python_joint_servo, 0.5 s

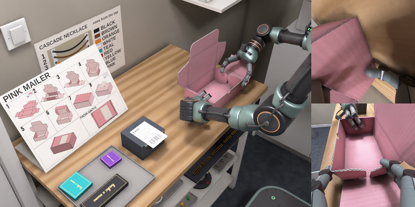R joints 8 7 72 60 -77 -6, 485 -110 65, 15 77 -62, 99 -15 5, 104, tips 0 -71 145, 12 43 146, -12 58 146. L joints 9 4 59 67 -58 -137, 519 96 23, 38 -75 -55, 40 66 -63, 17, tips 0 14 122, 12 -26 127, -12 -16 130. Torso joints 854. Base. Camera -61 987 927, 51 -56 -65, -75 -66 -1
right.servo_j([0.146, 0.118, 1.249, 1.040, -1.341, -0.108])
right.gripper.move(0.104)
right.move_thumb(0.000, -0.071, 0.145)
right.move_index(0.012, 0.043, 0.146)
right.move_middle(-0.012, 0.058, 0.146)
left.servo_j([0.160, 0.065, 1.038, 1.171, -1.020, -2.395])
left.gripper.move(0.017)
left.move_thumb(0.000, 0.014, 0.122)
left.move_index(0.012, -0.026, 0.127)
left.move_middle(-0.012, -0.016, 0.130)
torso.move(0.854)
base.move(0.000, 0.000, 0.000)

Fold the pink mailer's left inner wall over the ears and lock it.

right.servo_j([0.156, 0.115, 1.236, 1.042, -1.353, -0.112])
right.gripper.move(0.100)
right.move_thumb(0.000, -0.069, 0.146)
right.move_index(0.012, 0.044, 0.146)
right.move_middle(-0.012, 0.050, 0.146)
left.servo_j([0.138, 0.068, 1.054, 1.213, -1.028, -2.438])
left.gripper.move(0.018)
left.move_thumb(0.000, 0.015, 0.122)
left.move_index(0.012, -0.027, 0.127)
left.move_middle(-0.012, -0.017, 0.129)
torso.move(0.853)
